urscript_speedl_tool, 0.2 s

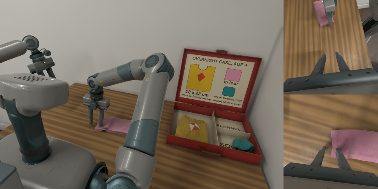R -214 628 794, -8 100 1, 98 8 -19, 44. L -457 480 885, 33 94 -10, -27 -1 -96, 42. Base. Camera 651, 3 48 88, 100 -6 0

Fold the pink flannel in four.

speedl(in_tool([-0.001, -0.020, -0.044, -0.09, 0.00, 0.00]), a=5) # right
rq_move(161) # right
speedl(in_tool([0.000, 0.000, 0.000, 0.00, 0.00, 0.00]), a=5) # left
rq_move(172) # left
set_base([0.000, 0.000, 0.00])
